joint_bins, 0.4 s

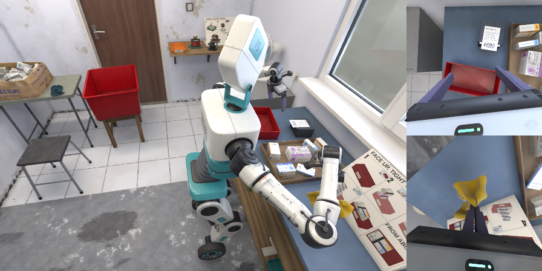R joints 71 61 -62 122 -114 105 -90, 454 -318 141, 29 -21 -94, 59 81 0, 3. L joints 65 59 -40 118 -107 112 56, 462 321 208, 31 6 -95, 19 -98 0, 128. Torso joints 334. Base. Camera -185 -707 955, 12 72 -68, 99 -15 1

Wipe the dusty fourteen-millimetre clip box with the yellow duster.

148 85 101 130 127 125 130 2 128 128 128 128 128 128 128 255 129 128 128 128
